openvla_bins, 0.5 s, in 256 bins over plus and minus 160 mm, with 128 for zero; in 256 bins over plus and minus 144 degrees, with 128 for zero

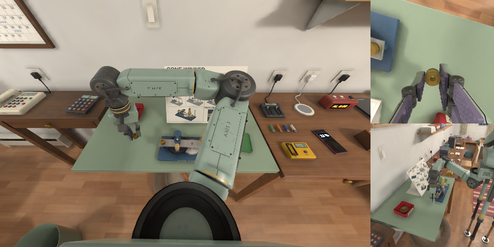R -220 44 536, -1 65 76, -97 18 -17, 22. Base. Head 1 49. Camera 543, 0 -66 -75

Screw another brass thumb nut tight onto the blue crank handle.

224 120 109 128 117 115 34 128 128 128 128 128
